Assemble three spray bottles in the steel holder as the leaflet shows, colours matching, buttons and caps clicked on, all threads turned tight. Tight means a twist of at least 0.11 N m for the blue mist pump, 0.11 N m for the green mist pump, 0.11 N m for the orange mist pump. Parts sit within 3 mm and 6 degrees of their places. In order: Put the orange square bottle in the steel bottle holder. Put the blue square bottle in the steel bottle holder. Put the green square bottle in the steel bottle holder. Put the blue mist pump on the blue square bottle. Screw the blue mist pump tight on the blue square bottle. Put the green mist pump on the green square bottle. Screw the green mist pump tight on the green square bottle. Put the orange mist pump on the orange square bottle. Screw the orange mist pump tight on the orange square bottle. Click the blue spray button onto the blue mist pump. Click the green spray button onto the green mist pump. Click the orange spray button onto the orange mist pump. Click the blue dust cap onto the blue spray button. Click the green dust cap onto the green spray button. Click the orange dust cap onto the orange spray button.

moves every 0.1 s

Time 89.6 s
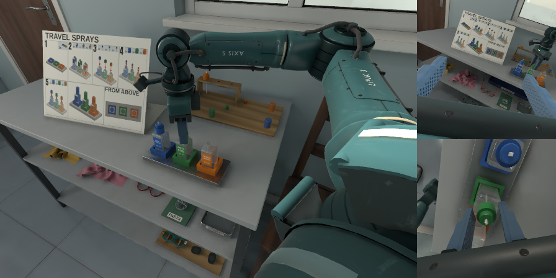C540 R481581355499600500482500598035e556527348 L388535242506508600600496494110e411599173 E459540

R500501500500444500500
R500500500500445500500
R500499500500449500500e499499500
R500500500500467500500
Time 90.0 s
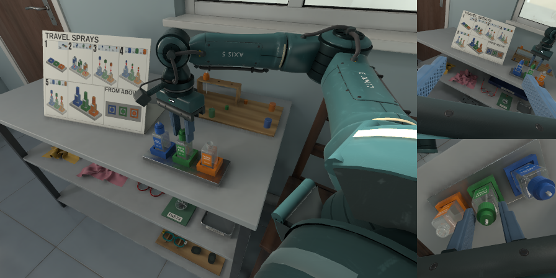C540 R481581355499600500418499557035e556528348 L388535242506508600600496494110e411599173 E459540

R500500500500487500500
hold
hold
R500500500500500500465
hold
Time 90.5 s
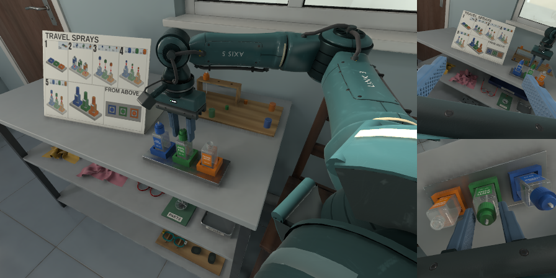C540 R481581355499600500412499547034e556528348 L388535242506508600600496494110e411599173 E459540

hold
hold
R500500500500504500500
R500500500500523500500
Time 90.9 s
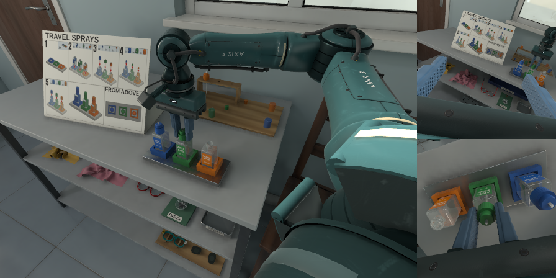C540 R481581355499600500412499548024e556528348 L388535242506508600600496494110e411599173 E459540

R500500500500543500500
R500500500500553500500
R500500500500554500500e499498500
R500500500500555500500
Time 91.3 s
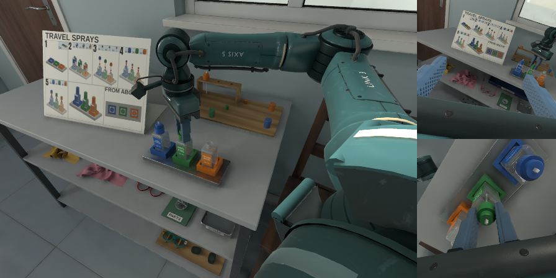C540 R481581355499600500463500593024e556528348 L388535242506508600600496494110e411599173 E459540

R500500500500556500500
R500501500500556500500e501495499
R500501500500555500500
R500500500501555500500
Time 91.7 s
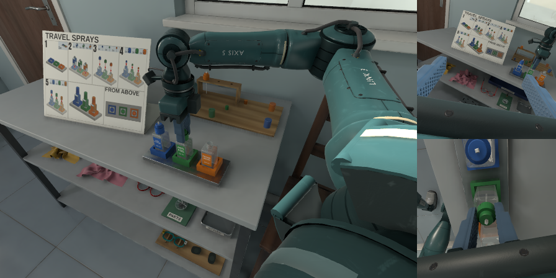C540 R481581355499600500541501591024e556527348 L388535242506508600600496494110e411599173 E459540

R500500500501552500500
R500500500500540500500
R500500500500528500500
R500500500500520500500
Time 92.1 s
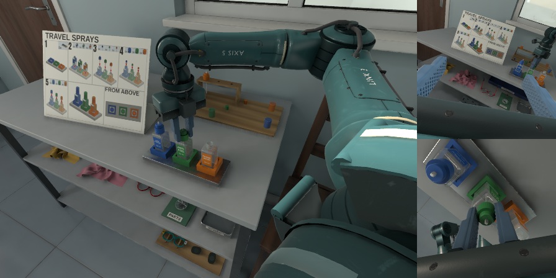C540 R481581355499600500585501552024e556527348 L388535242506508600600496494110e411599173 E459540

R500500500500518500500
R500500500500518500500
R500500500500518500500
R500500500500518500500
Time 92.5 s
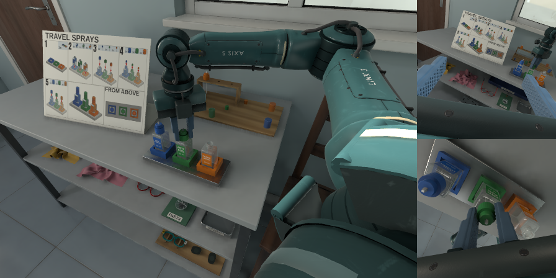C540 R481581355499600500596501528024e556527348 L388535242506508600600496494110e411599173 E459540

R500500500500518500500e501495499
R500500500500518500500
R500500500500518500500
R500500500500518500500
